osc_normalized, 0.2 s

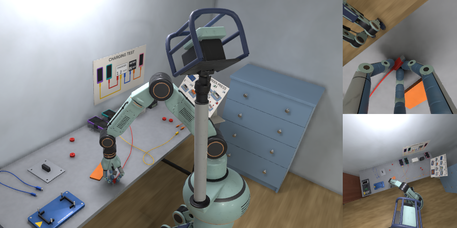R 329 287 15, -10 -5 -99, 89 44 -11, 14, tips 0 -22 146, 10 6 146, -10 6 146. Base. Camera -420 1078 1072, 43 -74 -51, -82 -56 11

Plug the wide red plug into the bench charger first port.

[0.000, 0.005, 0.007, 0.101, -0.002, 0.000, 0.81, 0.000, 0.000, 0.000, 0.000, 0.000, 0.000, 0.000, 0.000, 0.000, 0.000, 0.000, 0.000]
